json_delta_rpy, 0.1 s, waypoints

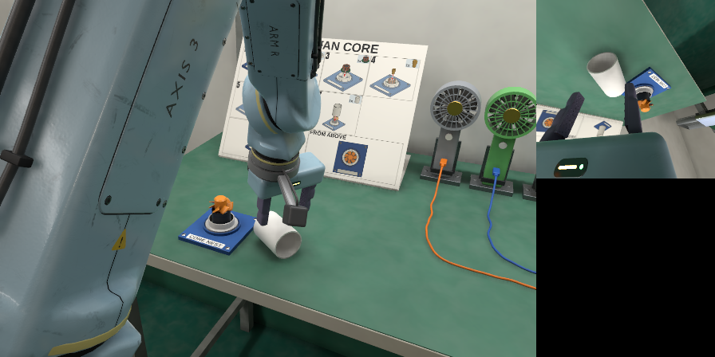R 501 45 83, 12 18 -98, -83 56 0, 63. Camera 23 -191 421, 80 39 -46, 44 -90 0

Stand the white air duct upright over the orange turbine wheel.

{"arm": {"position": {"x": -0.8, "y": -2.7, "z": -8.9}, "rotation": {"roll": -0.2, "pitch": 0.1, "yaw": 0.2}}}
